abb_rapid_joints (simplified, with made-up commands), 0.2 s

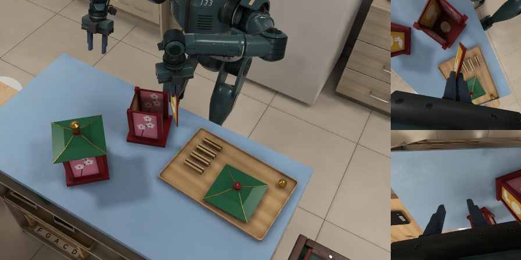R joints 99 75 -88 134 -95 82 -135, 386 -261 207, 33 9 -94, -24 97 0, 46. L joints 120 35 -102 88 -67 96 -81, 482 170 309, 1 1 -100, -74 67 0, 3. Torso joints 374. Base. Camera 1278 724 1355, -53 -31 -79, -54 84 3
T_ROB_R: MoveAbsJ [99.2,75.2,-87.8,133.7,-94.7,82.0,-134.9], v10, fine, tool0;
T_ROB_R: g_MoveTo 46.0;
T_ROB_L: MoveAbsJ [119.6,34.9,-102.2,87.9,-66.7,96.4,-80.8], v10, fine, tool0;
T_ROB_L: g_MoveTo 3.3;
Set_torso [374.3];
Set_base [0.0,0.0,0.0];

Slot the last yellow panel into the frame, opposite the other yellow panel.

T_ROB_L: MoveAbsJ [119.8,31.6,-99.4,87.4,-65.1,98.0,-86.4], v200, fine, tool0;
T_ROB_L: g_MoveTo 0.3;
Set_base [-0.2,0.2,0.0];
